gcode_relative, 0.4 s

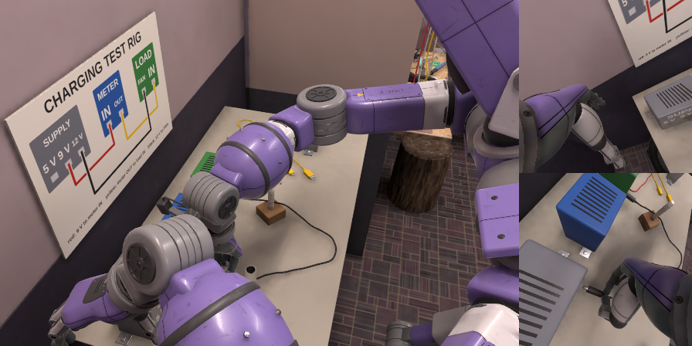R 527 136 38, 6 56 -83, -12 -82 -56, 0, tips 17 37 106, 20 52 108, 6 44 66, -10 42 58. L 571 335 192, 0 0 -100, -99 -17 0, 96, tips 15 12 123, 21 -106 124, 4 -106 125, -13 -107 122. Base. Camera 295 587 732, 22 -74 -64, -96 -28 0

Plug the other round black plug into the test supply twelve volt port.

T1 G91 G1 X2.5 Y-0.2 Z-10.3 A0.1 B-0.1 C-1.6 S0.3
